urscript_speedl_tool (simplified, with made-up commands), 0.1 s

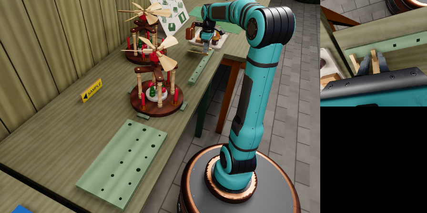R 273 687 1220, 3 100 -2, -44 0 -90, 24. Camera 742, 0 68 73, 100 0 0

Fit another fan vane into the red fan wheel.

speedl(in_tool([-0.006, 0.012, -0.005, 0.00, 0.00, 0.00]), a=5)
rq_move(199)
